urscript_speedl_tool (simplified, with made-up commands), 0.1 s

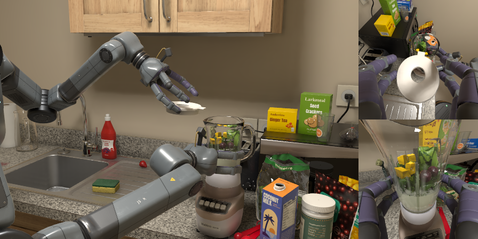R 135 364 1063, 61 20 77, 78 0 -62, 101, tips 22 -62 176, 22 59 176, -22 56 176, -22 -57 176. L 20 197 1134, 74 64 -19, -25 0 -97, 102, tips 22 60 176, 22 -61 176, -22 -61 176, -22 61 176. Camera 594, 0 22 97, 100 0 0

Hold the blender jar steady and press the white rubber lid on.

right: speedl(in_tool([0.000, 0.000, 0.000, 0.00, 0.00, 0.00]), a=5)
right: rq_move(110)
right: set_thumb([0.000, 0.000, 0.000])
right: set_index([0.000, 0.000, 0.000])
right: set_middle([0.000, 0.000, 0.000])
right: set_ring([0.000, 0.000, 0.000])
left: speedl(in_tool([0.129, 0.024, 0.056, 0.00, 0.00, 0.00]), a=5)
left: rq_move(82)
left: set_thumb([0.000, 0.000, 0.000])
left: set_index([0.000, 0.000, 0.000])
left: set_middle([0.000, 0.014, 0.004])
left: set_ring([0.000, 0.000, 0.000])
